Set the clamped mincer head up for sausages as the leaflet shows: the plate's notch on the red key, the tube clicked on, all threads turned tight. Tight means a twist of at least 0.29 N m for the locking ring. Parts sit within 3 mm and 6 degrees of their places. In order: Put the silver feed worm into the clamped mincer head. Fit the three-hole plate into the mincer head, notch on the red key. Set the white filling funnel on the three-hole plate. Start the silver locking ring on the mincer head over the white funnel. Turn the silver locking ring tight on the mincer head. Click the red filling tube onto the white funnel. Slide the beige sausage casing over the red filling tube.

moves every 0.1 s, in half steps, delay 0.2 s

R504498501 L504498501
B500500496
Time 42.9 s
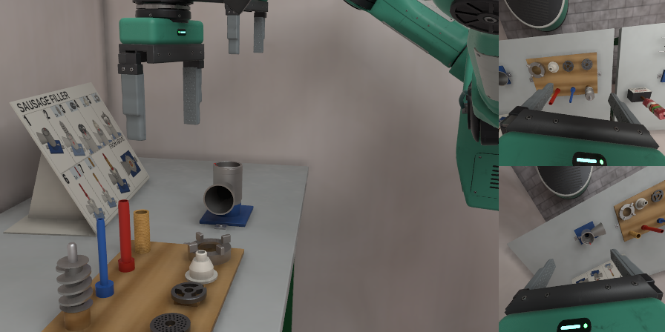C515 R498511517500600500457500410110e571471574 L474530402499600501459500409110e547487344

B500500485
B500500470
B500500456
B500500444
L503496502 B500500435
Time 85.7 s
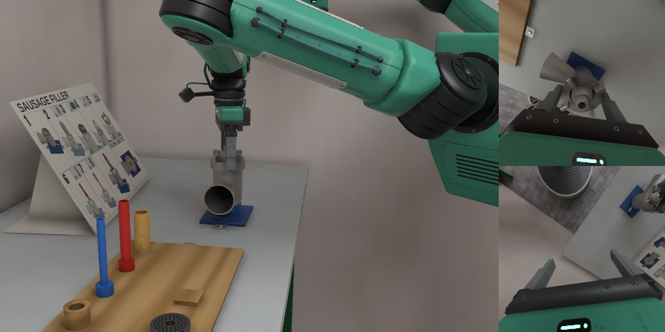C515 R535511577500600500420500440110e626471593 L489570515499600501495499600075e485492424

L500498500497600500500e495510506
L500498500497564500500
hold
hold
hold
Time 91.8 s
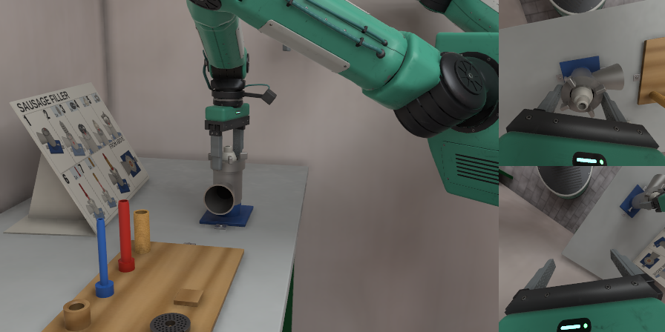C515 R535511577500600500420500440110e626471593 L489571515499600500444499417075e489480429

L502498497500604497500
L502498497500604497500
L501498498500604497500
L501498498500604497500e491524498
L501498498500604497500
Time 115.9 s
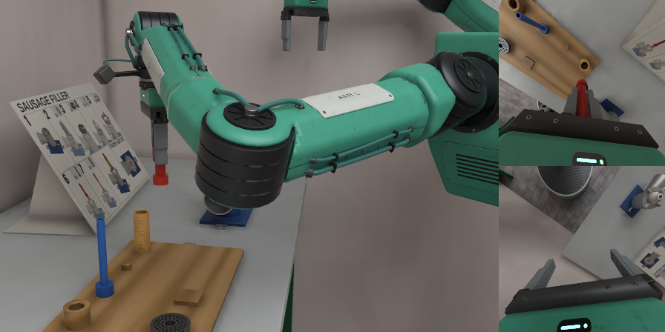C515 R535511577500600500420500440110e626471593 L462556466500600499466501594017e499535386

L555468592
L555474595e468424564
L555478595
L555484595
L554488593
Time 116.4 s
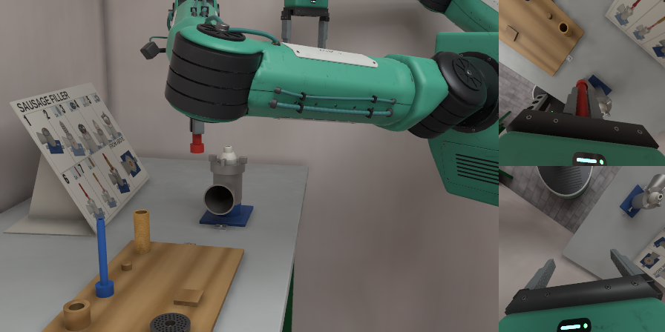C515 R535511577500600500420500440110e626471593 L477547492500600499466501594017e490513400

L547498583
L539506567e488464564
L526510541e491486541
L514514521
hold
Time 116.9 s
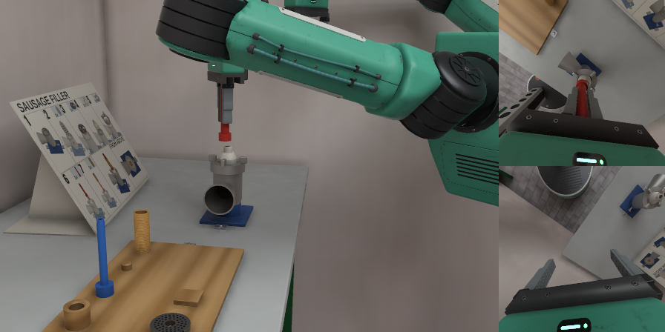C515 R535511577500600500420500440110e626471593 L488547513500600499466501594017e484497420

hold
L503498500
hold
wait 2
L503502500
L503508500
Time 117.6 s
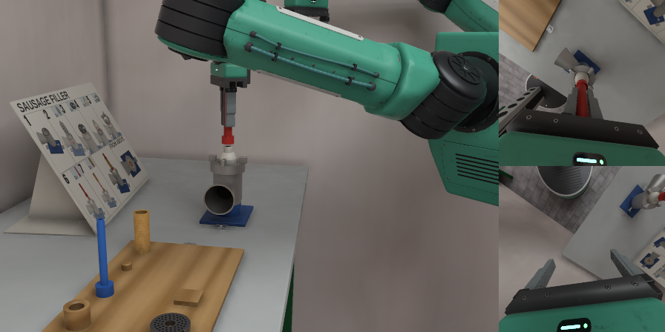C515 R535511577500600500420500440110e626471593 L489549515500600500466500594017e484496422

L503514500
L503518500502500501500
L503516500
L503512500
L503512500
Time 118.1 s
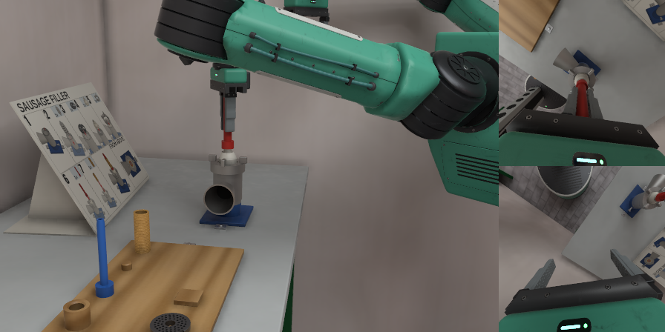C515 R535511577500600500420500440110e626471593 L489552515500600500466500594017e484497422

L503516500
L503522500
L503528500
L503530500e501496506
L502532501e502492504
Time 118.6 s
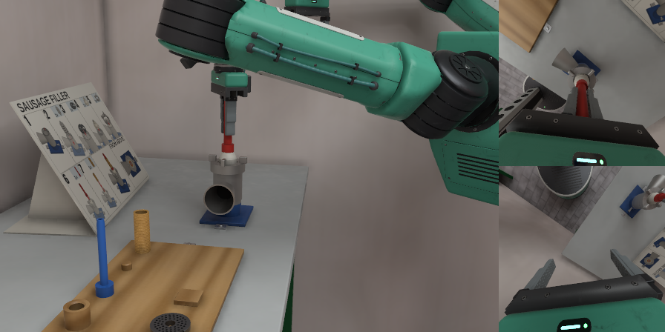C515 R536511577500600500420500440110e626471593 L489553515499600500466499594017e483497422

hold
hold
hold
hold
L503520500
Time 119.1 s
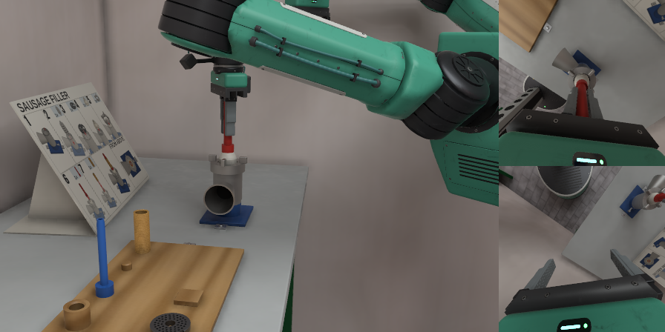C515 R536511576500600500420500440110e625472593 L489553515500600501466499594017e484496422

L503508500
L503500500
L502494501
L502490501
L502488501
hold
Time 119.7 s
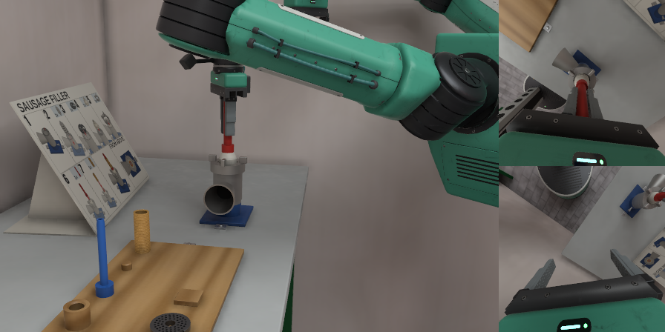C515 R535511577500600500420500440110e626472593 L489553515500600500466500594017e484496422

hold
L504496498
hold
L503496500500500500500
hold
L504498498
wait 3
L503498500500500500523
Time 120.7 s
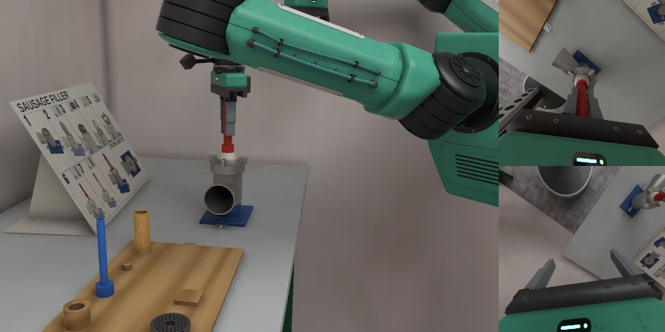C515 R535511577500600500420500440110e626471593 L489553515500600501466499594017e484495421

hold
hold
hold
L503494500
L503482500
L502466501499500502500
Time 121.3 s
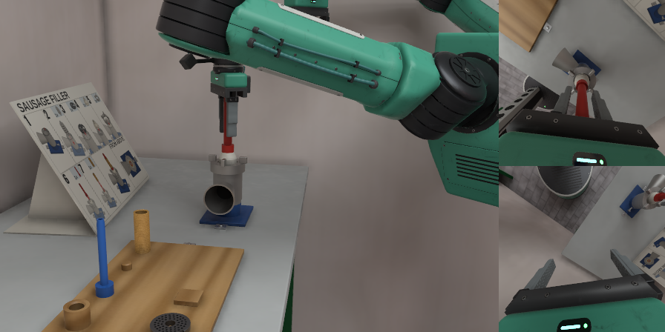C515 R535511577500600500420500440110e626471593 L489553515500600501466499594040e484495421

L502446501
L504430501
L503422500
L502424497
L496440489e504490501
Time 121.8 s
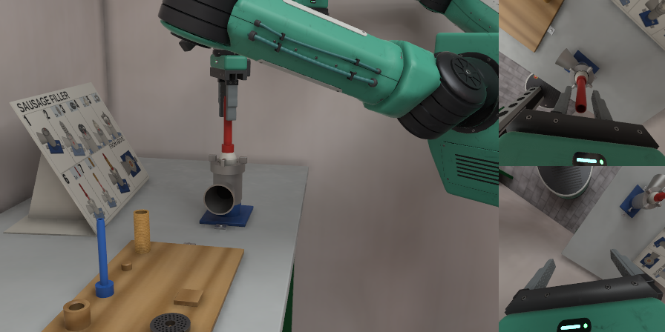C515 R535511577500600500420500440110e626471593 L489543515499600500466500594040e486491422

L489462479
L475490460
L463512443
L456532430
L451544423
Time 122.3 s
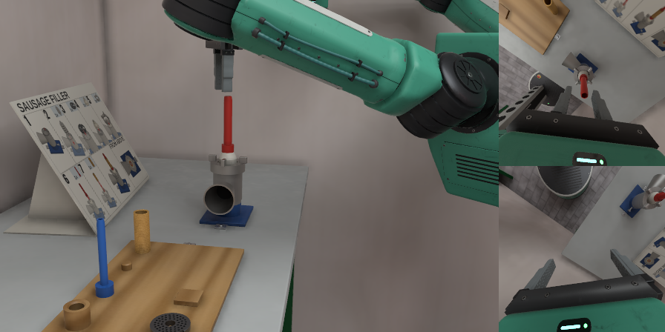C515 R535511577500600500420500440110e626471593 L486530510499600500466499594040e487491418

L450552422
L452554426
L453558427
L455560428
L455564428
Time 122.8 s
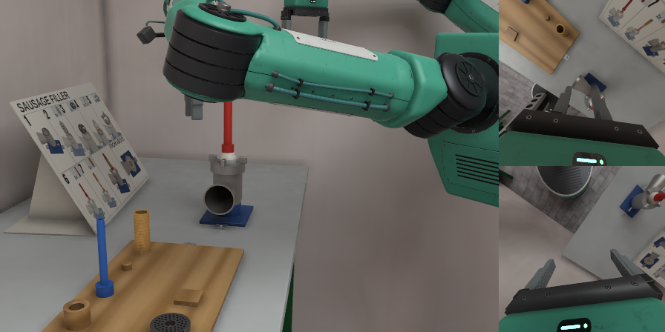C515 R535511577500600500420500440110e626471593 L472542490500600501466499594040e490510401

L456566430
L457566432
L460566438498500499500e525552471
L468560447e524532473
L477550459499500502500e519522479
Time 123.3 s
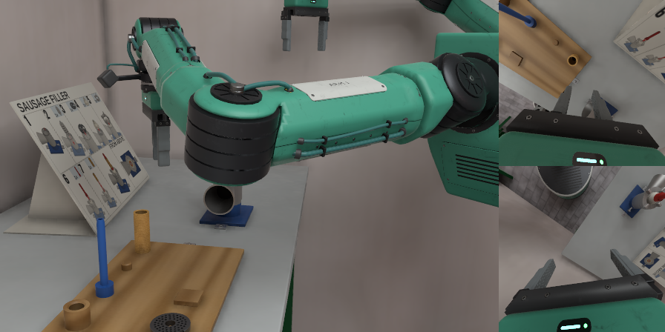C515 R535511577500600500420500440110e626471593 L459560471500600501466499594040e496531389

L486534476e511516489
L494520488
L500508497
L503502500
hold
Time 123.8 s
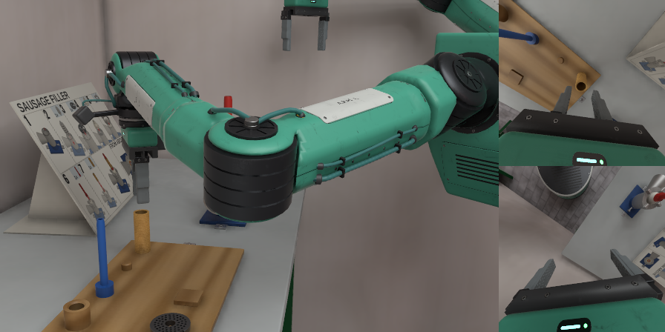C515 R535511577500600500420500440110e626471593 L452573461500600500466500594040e501538384

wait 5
L503496500
hold
hold
L503498500
L503506500
L504518498
L504534498
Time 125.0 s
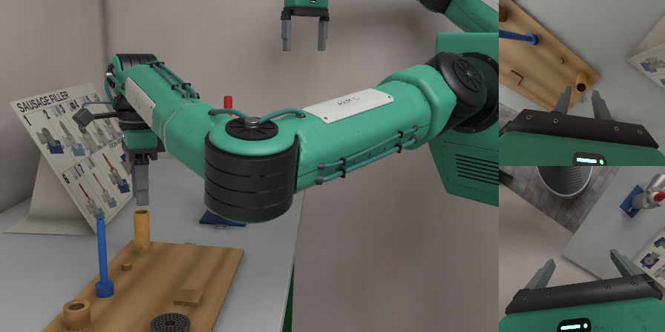C515 R535511577500600500420500440110e626471593 L452573461500600500466500594040e501538384

L504544498
L503538500
L503524500
L503510500
hold
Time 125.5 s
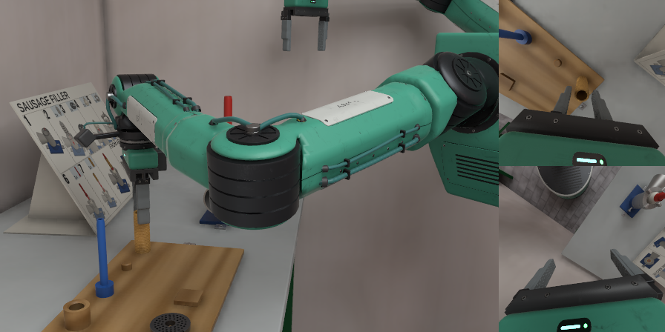C515 R535511577500600500420500440110e626471593 L452583461500600500466500594040e502540383

hold
L503496500500500500497
hold
L503496500500500500497
hold
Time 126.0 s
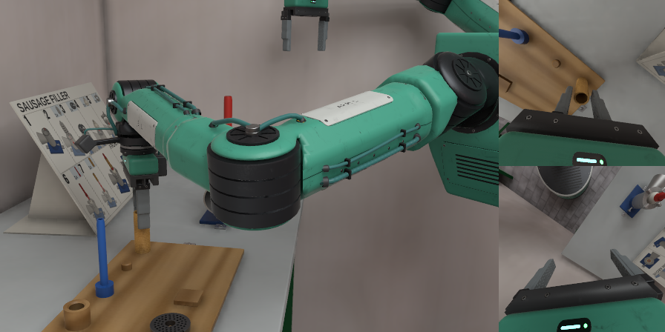C515 R535511577500600500420500440110e626471593 L452584461500600500466500594037e502540383

L503498500502500501497
hold
L503498500500500500497
hold
L503496500500500500497
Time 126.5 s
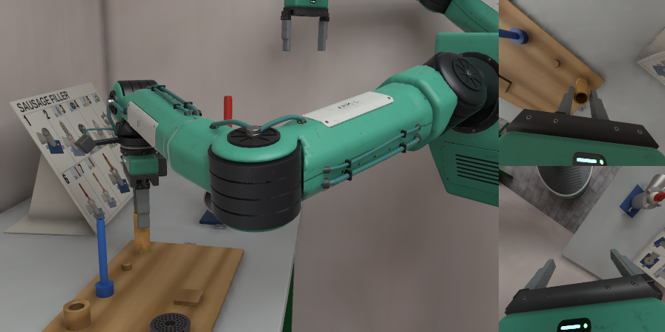C515 R535511577500600500420500440110e626471593 L452584461500600500466500594028e503541383

hold
hold
L503488500
L503474500
L503454500500500500496
L506436502500500500509
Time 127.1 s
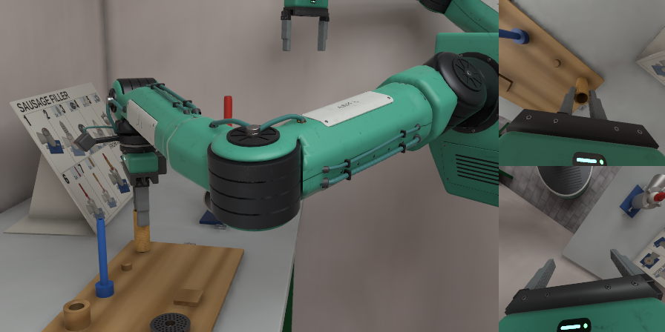C515 R535511577500600500420500440110e626471593 L452583461500600500466500594027e502540383

L513422516
L522414530
L532412543
L539414551
L544416558
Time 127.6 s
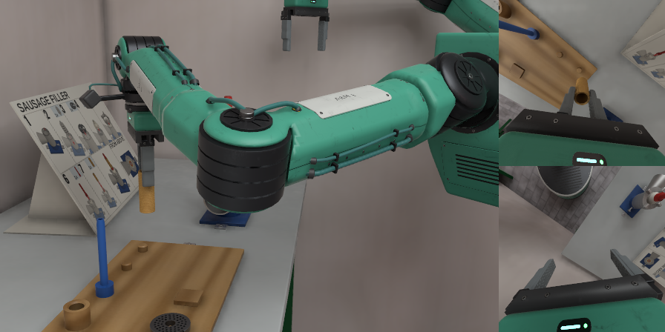C515 R535511577500600500420500440110e626471593 L455564466500600500466500594027e499536386

L546420562
L547422563
L547424563
L549426567e480426551
L549428567e484426556
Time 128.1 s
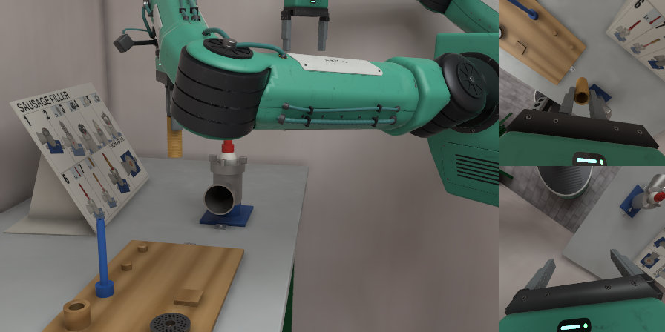C515 R535511577500600500420500440110e626471593 L467542482500600500466500594027e492517395

L549432570e488422560
L551432571
L554438571
L551444568
L544458560
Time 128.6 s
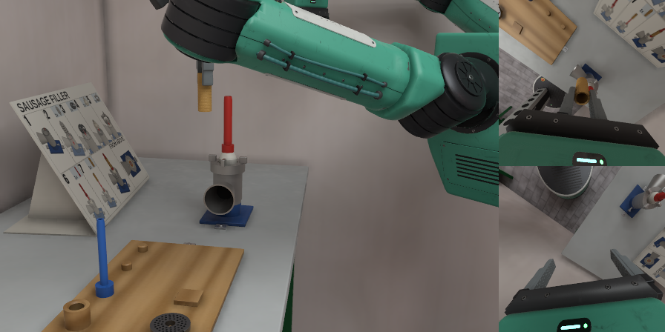C515 R535511577500600500420500440110e626471593 L480524501500600500466500594027e488496410

L537476550
L525494530
L514506514e495500516
hold
hold
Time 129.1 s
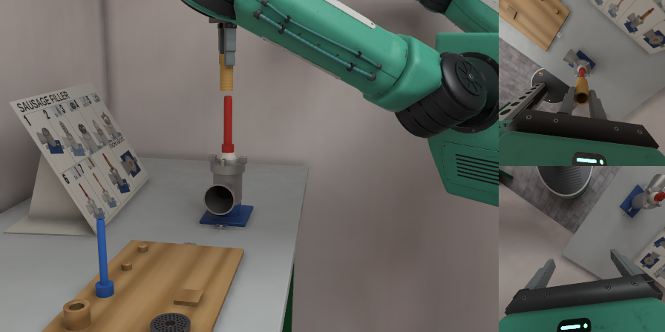C515 R535511577500600500420500440110e626471593 L489517515500600500466500594027e489482423

L504498501
L504498501
hold
hold
hold
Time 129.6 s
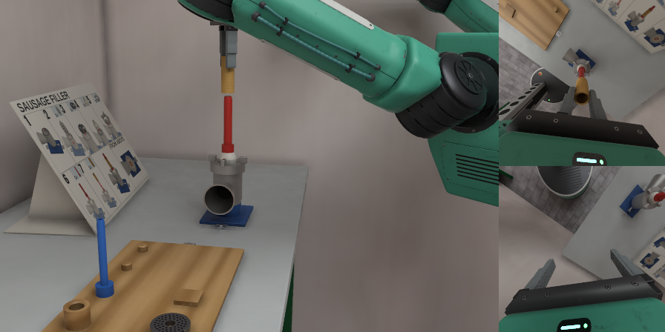C515 R535511577500600500420500440110e626471593 L489518515500600500466500594027e489483424

L504506498
L504514498
L504524498
L503532500
L503546500
L506558499
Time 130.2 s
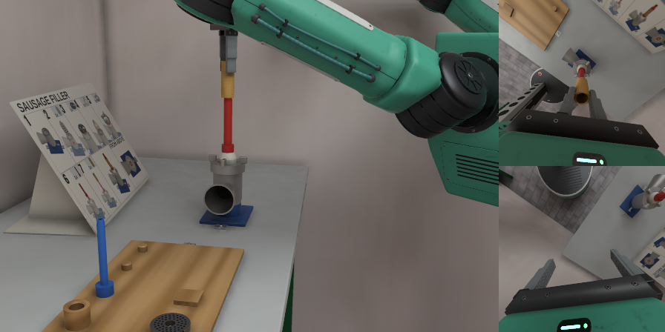C515 R535511577500600500420500440110e626471593 L489521515500600500466500594027e488484423

L504564498
L504564498
L503558500e489528501
L503550500
L503534500
